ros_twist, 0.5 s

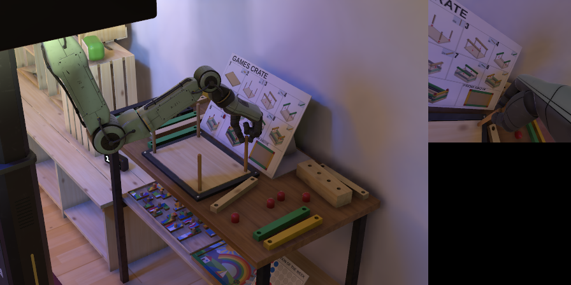R 623 -155 144, 2 -1 -100, 86 -51 2, 0, tips 21 43 149, 22 70 151, 8 54 84, -13 50 75. Base. Camera -604 -1616 1289, 51 68 -52, 80 -60 0

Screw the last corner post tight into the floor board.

twist: {linear: {x: 0.000, y: 0.000, z: 0.000}, angular: {x: 0.00, y: 0.00, z: 0.00}}
gripper: {position: 0.002}
thumb: {thumb_x: -0.024, thumb_y: -0.004, thumb_z: -0.001}
index: {index_x: 0.020, index_y: 0.003, index_z: 0.000}
middle: {middle_x: 0.000, middle_y: 0.000, middle_z: 0.000}
ring: {ring_x: 0.000, ring_y: 0.000, ring_z: 0.000}
cmd_vel: {linear: {x: 0.000, y: 0.000}, angular: {z: 0.000}}
